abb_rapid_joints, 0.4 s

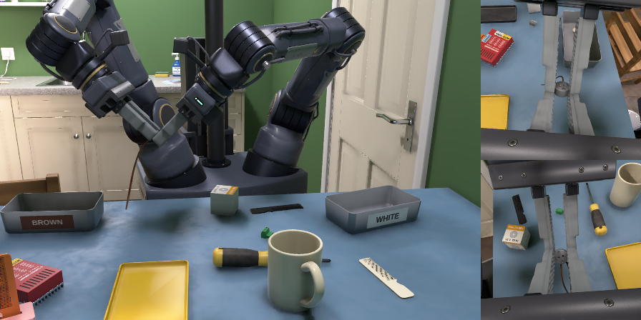R joints 42 3 24 100 26 73 82, 418 -247 1113, 24 67 -71, 94 -34 0, 15. L joints -19 53 38 66 -4 62 118, 425 -228 1101, -24 -66 -71, -94 34 0, 15. Torso joints 502. Base. Camera 1216 -346 1304, -90 31 -30, 32 95 0
T_ROB_R: MoveAbsJ [42.2,2.9,23.8,99.6,26.1,72.8,82.1], vmax, fine, tool0;
T_ROB_R: g_MoveTo 15.1;
T_ROB_L: MoveAbsJ [-19.4,53.1,38.2,66.5,-3.9,62.0,117.6], vmax, fine, tool0;
T_ROB_L: g_MoveTo 15.1;
Set_torso [502.1];
Set_base [0.0,0.0,0.0];

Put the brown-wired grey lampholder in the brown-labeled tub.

T_ROB_R: MoveAbsJ [42.2,2.9,23.7,99.8,26.1,72.7,82.0], vmax, fine, tool0;
T_ROB_R: g_MoveTo 36.1;
T_ROB_L: g_MoveTo 0.1;
Set_base [0.2,0.0,0.0];
